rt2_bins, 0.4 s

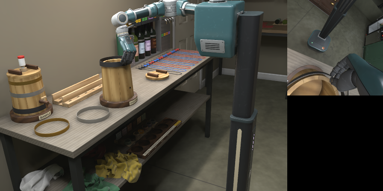R 526 22 250, 34 -1 -94, -91 24 -34, 0, tips 15 38 124, 21 51 125, 4 51 125, -12 47 122, -28 49 110. Base. Camera -343 1316 676, 48 -80 -37, -87 -50 -4

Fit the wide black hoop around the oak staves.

0 133 126 120 128 124 128 255 128 128 128 128 128 128 128 128 128 128 128 128 128 128 128 128 128 128
